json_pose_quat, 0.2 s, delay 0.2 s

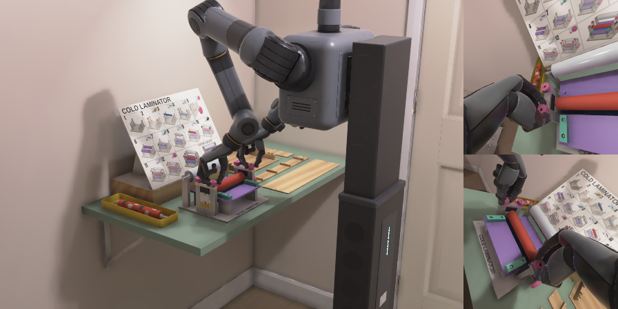R 386 -121 121, 0 1 -100, 85 52 0, 16, tips 12 29 123, 25 62 124, 6 63 124, -14 43 56. L 388 87 122, 0 0 -100, -85 -52 0, 16, tips 20 -31 123, 25 -64 125, 6 -62 124, -14 -43 56. Base. Camera -739 1518 799, 56 -77 -31, -80 -59 0
{"right": {"position": [0.386, -0.121, 0.121], "rotation": [0.004, -0.488, -0.873, -0.002], "gripper": 0.016, "thumb": [0.012, 0.029, 0.123], "index": [0.025, 0.062, 0.124], "middle": [0.006, 0.063, 0.124], "ring": [-0.014, 0.043, 0.056]}, "left": {"position": [0.388, 0.087, 0.122], "rotation": [0.000, -0.873, 0.488, 0.001], "gripper": 0.016, "thumb": [0.020, -0.031, 0.123], "index": [0.025, -0.064, 0.125], "middle": [0.006, -0.062, 0.124], "ring": [-0.014, -0.043, 0.056]}, "base": [0.000, 0.000, 0.000]}

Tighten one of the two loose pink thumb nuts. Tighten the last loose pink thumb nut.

{"right": {"position": [0.387, -0.122, 0.121], "rotation": [0.000, -0.563, -0.827, -0.001], "gripper": 0.000, "thumb": [0.023, 0.052, 0.116], "index": [0.024, 0.051, 0.121], "middle": [0.006, 0.053, 0.120], "ring": [-0.013, 0.042, 0.057]}, "left": {"rotation": [-0.001, -0.826, 0.563, 0.000], "gripper": 0.001, "thumb": [0.016, -0.050, 0.116], "index": [0.024, -0.052, 0.121], "middle": [0.006, -0.054, 0.121], "ring": [-0.013, -0.042, 0.056]}}
